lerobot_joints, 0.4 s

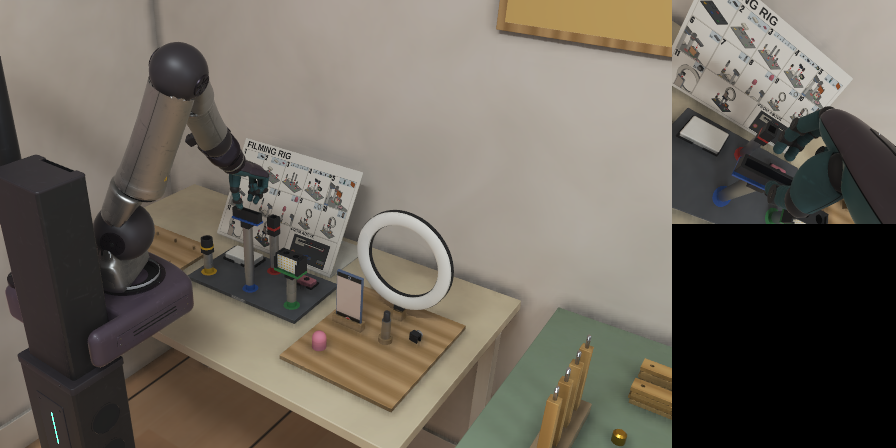R joints 62 23 77 129 98 -25 -101, 464 50 1009, 2 4 -100, 100 -1 2, 31, tips 15 24 124, 24 70 125, 6 70 125, -10 40 66, -21 39 60. Torso joints 703. Base. Camera -679 -1016 1781, 72 50 -47, 58 -81 2
{"j1.pos": 62.3, "j2.pos": 23.4, "j3.pos": 77.0, "j4.pos": 128.9, "j5.pos": 97.7, "j6.pos": -24.7, "j7.pos": -101.0, "grip.pos": 32, "thumb_x.pos": 15.1, "thumb_y.pos": 23.9, "thumb_z.pos": 124.2, "index_x.pos": 24.2, "index_y.pos": 69.6, "index_z.pos": 125.3, "middle_x.pos": 5.9, "middle_y.pos": 69.9, "middle_z.pos": 125.2, "ring_x.pos": -9.8, "ring_y.pos": 40.0, "ring_z.pos": 65.8, "little_x.pos": -21.4, "little_y.pos": 38.7, "little_z.pos": 59.8, "t1.pos": 703.0, "forward.pos": 0.0, "left.pos": 0.0, "turn_left.pos": 0.0}

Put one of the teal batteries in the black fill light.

{"j1.pos": 52.3, "j2.pos": 20.1, "j3.pos": 77.9, "j4.pos": 130.0, "j5.pos": 98.4, "j6.pos": -28.5, "j7.pos": -92.4, "grip.pos": 34, "thumb_x.pos": 15.1, "thumb_y.pos": 23.1, "thumb_z.pos": 124.2, "index_x.pos": 24.8, "index_y.pos": 69.8, "index_z.pos": 125.4, "middle_x.pos": 5.9, "middle_y.pos": 70.8, "middle_z.pos": 125.2, "ring_x.pos": -9.9, "ring_y.pos": 40.1, "ring_z.pos": 65.7, "little_x.pos": -21.0, "little_y.pos": 39.2, "little_z.pos": 59.5, "t1.pos": 703.0, "forward.pos": 0.1, "left.pos": 0.0, "turn_left.pos": 0.0}
